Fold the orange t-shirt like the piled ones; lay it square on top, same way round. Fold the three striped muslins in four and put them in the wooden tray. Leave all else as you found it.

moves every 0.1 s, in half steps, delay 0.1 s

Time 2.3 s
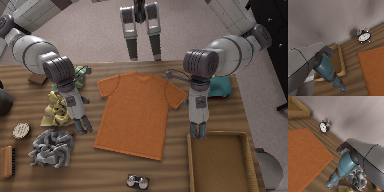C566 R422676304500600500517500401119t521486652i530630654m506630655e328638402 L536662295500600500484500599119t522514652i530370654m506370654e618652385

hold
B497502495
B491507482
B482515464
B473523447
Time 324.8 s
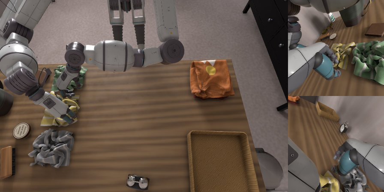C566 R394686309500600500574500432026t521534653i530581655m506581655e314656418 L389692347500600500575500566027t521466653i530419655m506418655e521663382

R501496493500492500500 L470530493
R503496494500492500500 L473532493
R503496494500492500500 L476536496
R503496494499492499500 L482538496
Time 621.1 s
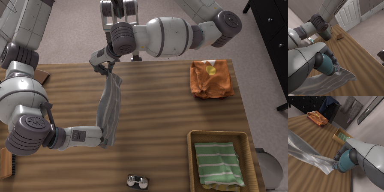C566 R443659274500600500600500500000t522544654i530560654m507557653e353636355 L443659355499600500600501501000t523450653i527431653m507439655e574633385

hold
hold
R503498503
hold
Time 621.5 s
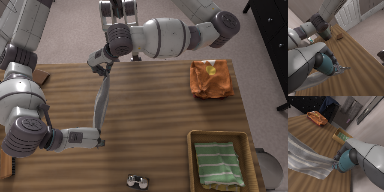C566 R442660273501600500600499500000t522544654i530560654m507557653e353636355 L442660355500600500600500500000t523450653i527431653m507439655e573633385

hold
L499500499
R499500499 L499500499
hold
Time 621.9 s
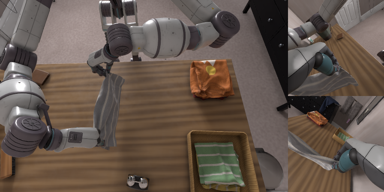C566 R442660273501600500600499500000t522544654i530560654m507557653e352637355 L442660355500600500600500500000t523450653i527431653m507439655e573633385

hold
hold
hold
hold
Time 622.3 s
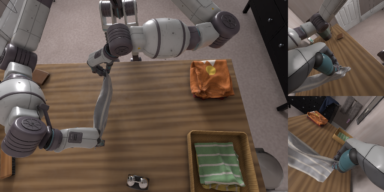C566 R442660273501600500600499500000t522544654i530560654m507557653e352636355 L442660355500600500600500500000t523450653i527431653m507439655e573633384

R500500500
hold
hold
hold
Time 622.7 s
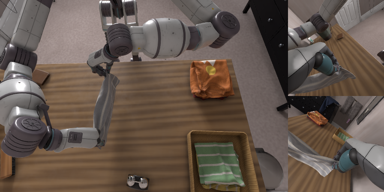C566 R442660273501600500600499500000t522544654i530560654m507557653e352636355 L442660355500600500600500500000t523450653i527431653m507439655e573633384

hold
hold
hold
hold
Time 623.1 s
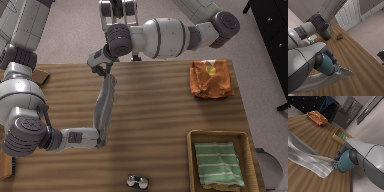C566 R441660273501600500600499500000t522544654i530560654m507557653e352637355 L442660355500600500600500500000t523450653i527431653m507439655e573633384

hold
hold
hold
hold
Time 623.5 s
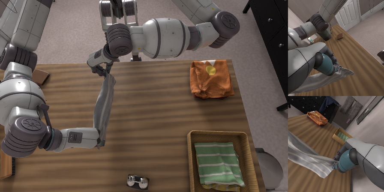C566 R441660273501600500600499500000t522544654i530560654m507557653e352637355 L442660355500600500600500500000t523450653i527431653m507439655e573633384

hold
hold
hold
hold
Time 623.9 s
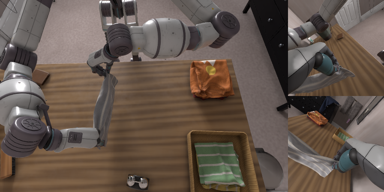C566 R441660273501600500600499500000t522544654i530560654m507557653e352637355 L442660355500600500600500500000t523450653i527431653m507439655e573633384

hold
hold
hold
hold
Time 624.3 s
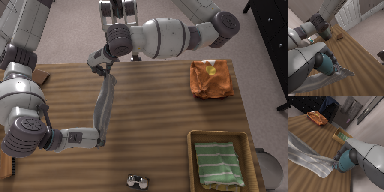C566 R441660273501600500600499500000t522544654i530560654m507557653e352637355 L442660355500600500600500500000t523450653i527431653m507439655e573633384

hold
hold
hold
hold
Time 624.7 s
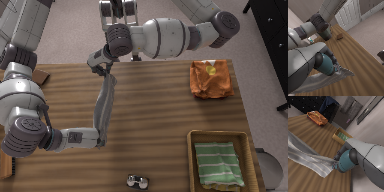C566 R441660273501600500600499500000t522544654i530560654m507557653e352637355 L442660355500600500600500500000t523450653i527431653m507439655e573633384

hold
R502492507497500500500 L500502506497500500500
R503484514493500502500 L500502514494500500500
R502476524490500502500 L500506523490500499500
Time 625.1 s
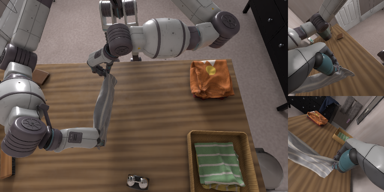C566 R442660273500600499600500500000t522544654i530560654m507557653e352637356 L442660355500600500600500500000t523450653i527431653m507439655e573633385

R499474530489500500500 L499508530487500499500
R500474534489500500500 L499512533486500500500
R500476534487500499500 L499512533486502500500
R500478534487500499500 L499516530486502500500
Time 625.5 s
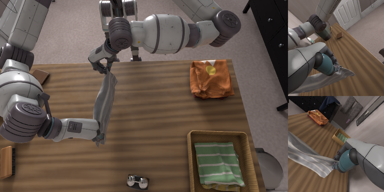C566 R442655278500600492600500500000t522544654i530560654m507557653e346637358 L442661360500600492600500501000t523450653i527431653m507439655e575634387

R500482531489500500500e468500513 L502518527489500500500
R499486527489498500500 L500520523489500500500
R500488523490498499500 L500520520489500500500
R500496520492500500500 L499524516490500499500
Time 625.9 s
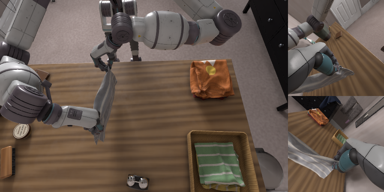C566 R442651283500599484600500500000t522544654i530560654m507557653e340638360 L442664364500599484600500500000t523450653i527431653m507439655e577635390

R500498514492500500500 L500524511492500500500e506506511
R500502511492500500500 L500524508492500500500
R499506507493500499500 L501524504
R500512506494500500500 L500530503494500500500
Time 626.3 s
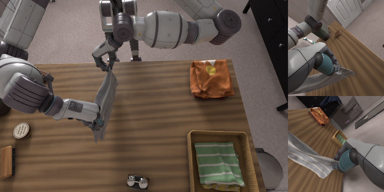C566 R442650287500597476600500500000t522544654i530560654m507557653e337639362 L442669367500597476600500500000t523450653i527431653m507439655e578637392

R500518503494500500500 L500534500494500500500
R501522499 L500534497
R500522494 L500528492497500500500
R500520483 L500524483
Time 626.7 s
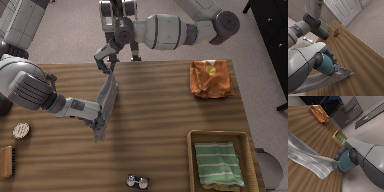C566 R442653288500596473600500500000t522544654i530560654m507557653e335641364 L442675367500596473600500500000t523450653i527431653m507439655e579641395

R500520475 L500520475
R501514467 L501514467
R500510466 L502508466
R501504467 L501504467
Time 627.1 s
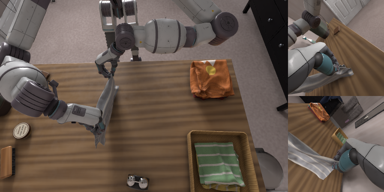C566 R442657283500596473600500500000t522544654i530560654m507557653e337642363 L442680362500596473600500500000t523450653i527431653m507439655e578642395

R500500469 L500500469
R501498467 L500498469
R500498466 L501498467
R501500467 L500500466
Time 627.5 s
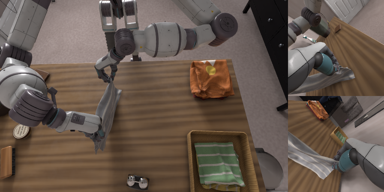C566 R442657276500596473600500500000t522544654i530560654m507557653e341641361 L442680356500596473600500500000t523450653i527431653m507439655e577642394

R501500467 L500500466
R500498469 L500498469
R500496472 L501498473e496490490
R500496477 L501498479
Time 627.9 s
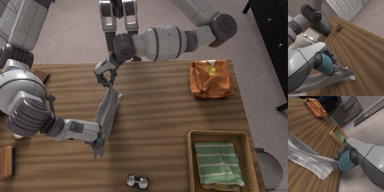C566 R442657271500596473600500500000t522544654i530560654m507557653e345640359 L442680350500596473600500500000t523450653i527431653m507439655e576642392

R500498483 L501498484
L501498490
R500500497
R500500500497500500500
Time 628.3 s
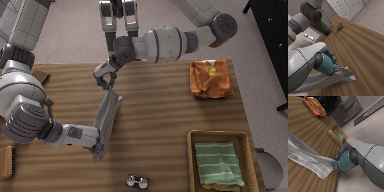C566 R442657266500596473600500500000t522544654i530560654m507557653e347638358 L442679346500596473600500500000t523450653i527431653m507439655e575640391

hold
hold
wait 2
R504498501 L501500501
hold
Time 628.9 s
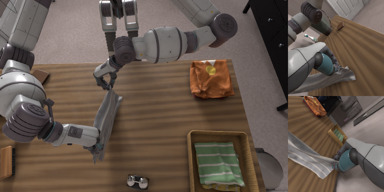C566 R442657266500596472600500500000t522544654i530560654m507558653e347639358 L442679346500596473600500500000t523450653i527431653m507439655e575640391

L501500501
hold
hold
hold
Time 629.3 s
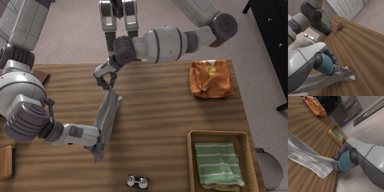C566 R442657266500596472600500500000t522544654i530560654m507558653e347638358 L442679346500596473600500500000t523450653i527431653m507439655e576640391

hold
hold
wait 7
R500502497504500499500 L500496500501500499500
R497504494507500498500 L499490499504502499500
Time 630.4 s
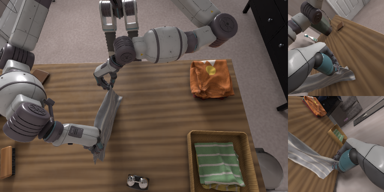C566 R442657266500596472600500500000t522544654i530560654m507558653e347638358 L442679346500596473600500500000t523450653i527431653m507439655e576640391

R498506493508500500500 L499484496506502500500
R500506492510500501500 L500480497510500501500
R500508492511500500500 L500478500511498500500
R501508493511500500500 L500474500514500500500
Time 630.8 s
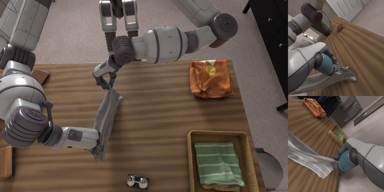C566 R442658265500597477600500500000t522544654i530560654m507557653e349638357 L442677346500597476600500500000t523450653i527431653m507439655e575639390

R500512494511500500500 L499476501514500500500
R499512496513500501500 L499476501513500501500
R497514500513502501500 L499480507511500500500
R500514506513500501500e508494497 L499480510511500500500
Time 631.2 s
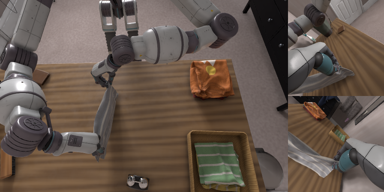C566 R442660265500599486600500501000t522544654i530560654m507557653e353637355 L442672346500599485600500500000t523450653i527431653m507439655e574637387

R499518513513500501500e501498499 L499482516514500500500
R497518517511500500500 L499484518514500500500
R497520520511500500500 L497486520511500500500
R497516520510500498500 L497488520508500500500
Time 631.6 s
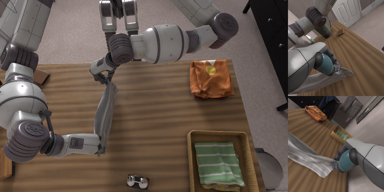C566 R442664267500600494600500500000t522544654i530560654m507557653e354636355 L442669350500600494600500500000t523450653i527431653m507439655e573636386

R497512517508500500500 L497492517508500500500
R499510513506500500500 L497494514
R502504507 L499496507503500500500
R500504503503500500500
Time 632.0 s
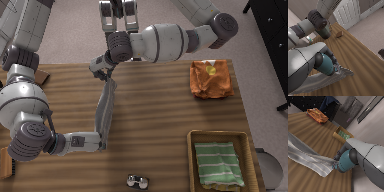C566 R441666270500600499600500500000t522544654i530560654m507557653e353638355 L441667353500600499600500500000t523450653i527431653m507439655e572635385

hold
R500500500
hold
hold
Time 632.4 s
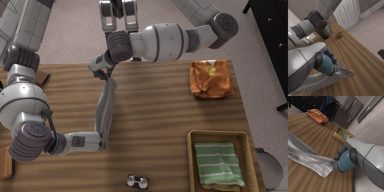C566 R441667271500600501600500500000t522544654i530560654m507557653e354639355 L441667353500600500600500500000t523450653i527431653m507439655e572635385

hold
hold
hold
hold
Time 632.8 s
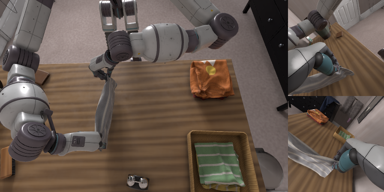C566 R441667271500600501600500501000t522544654i530560654m507557653e354638355 L441667353500600500600500500000t523450653i527431653m507439655e572635385

R506504500497500503500 L506504503500498503500
R514508500497500506500 L514508503502498507500
R527514501499500510500 L525516502502498510500
R535518501500502511500 L533522501500500511500e535506545
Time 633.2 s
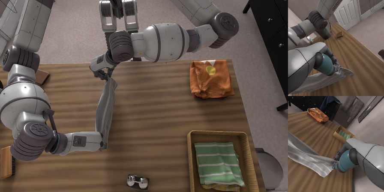C566 R442667271498600500600502501000t522544654i530560654m507557653e354638355 L442667354498600500600502501000t523450653i527431653m507439655e574636387

R540526499499502513500 L538526501500500511500e540504550
R541528501500500511500 L541528501500500511500e542504555
R540530499499500510500 L541530501500500511500
R542528499500500508500 L542528499500500511500
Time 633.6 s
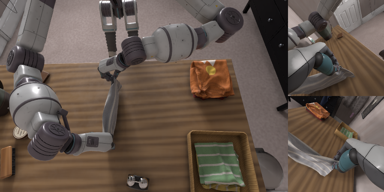C566 R448671271491600500600509500000t522544654i530560654m507558653e361637353 L448671354492600500600508501000t523450653i527431653m507439655e582637397

R542528499500500508500 L542528499500500508500
R542528499500500508500 L542530499500500506500
R541530498499500507500 L542530499500500506500
R541528498499500507500 L542530499502500507500
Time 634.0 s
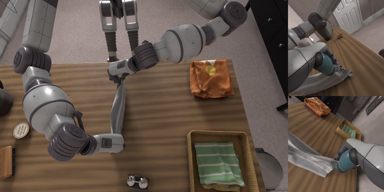C566 R457678271484599500599516500000t522544654i530560654m507558653e370637352 L457678354485599500599515501000t523450653i527431653m507439655e588638407

R542528499499500507500 L541528498500500508500
R542528499499500507500 L542528499499500507500
R544528498499500507500 L544528501499500507500
R542528499499500507500 L544528501502500507500
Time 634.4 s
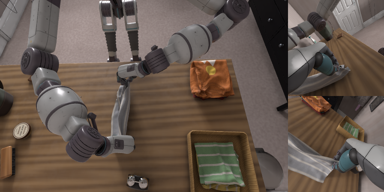C566 R466684271480598500598520500000t522544654i530560654m507558653e379637351 L465684353480598500598520501000t523450653i527431653m507439655e593638416

R544526498499500507500 L542528499502500507500
R542526499500500508500e552486498 L542528499500500508500e518488537
R544524498500500508500 L542526499500500508500
R545524499497500509500 L544526501500500508500
